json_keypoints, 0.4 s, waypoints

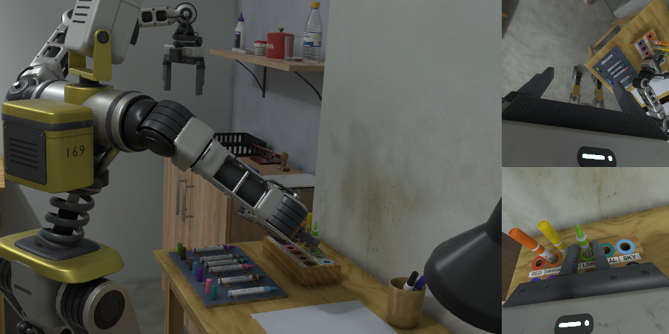R 549 -294 834, 74 -46 -49, -53 -85 0, 26. L 487 129 1200, 0 0 -100, 0 -100 0, 110. Base. Camera -841 -1046 1400, 80 55 -23, 58 -81 6
{"right": {"points": [460.8, -238.6, 893.0, 561.4, -274.5, 833.6, 537.0, -313.6, 833.8]}, "left": {"points": [487.3, 128.8, 1319.8, 487.5, 63.8, 1199.8, 487.4, 193.8, 1199.7]}, "base": [0.0, 0.0, 0.000]}

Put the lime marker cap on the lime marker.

{"right": {"points": [453.9, -231.6, 898.4, 553.5, -266.6, 836.8, 529.1, -305.7, 836.9]}, "left": {"points": [487.3, 128.8, 1319.8, 487.4, 63.8, 1199.8, 487.3, 193.8, 1199.8]}}
